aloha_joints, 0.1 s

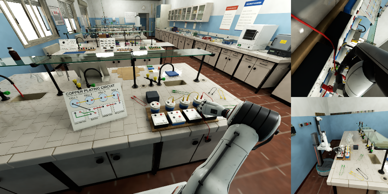R joints 60 41 89 60 84 128, 631 -476 1000, 89 -32 -32, 32 94 -5, 0, tips 24 52 155, 26 77 157, 9 64 90, -15 61 80, -31 60 72. Torso joints 516. Base. Camera 27 138 1599, 80 -15 -59, -18 -98 0
[1.039, 0.719, 1.546, 1.044, 1.464, 2.232, 0.00, 0.024, 0.052, 0.155, 0.026, 0.077, 0.157, 0.009, 0.064, 0.090, -0.015, 0.061, 0.080, -0.031, 0.060, 0.072, 0.516, 0.000, 0.000, 0.000]

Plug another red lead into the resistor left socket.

[1.035, 0.724, 1.545, 1.050, 1.459, 2.231, 0.00, 0.025, 0.057, 0.153, 0.027, 0.072, 0.155, 0.009, 0.064, 0.090, -0.014, 0.061, 0.080, -0.031, 0.060, 0.072, 0.516, 0.000, 0.000, 0.000]
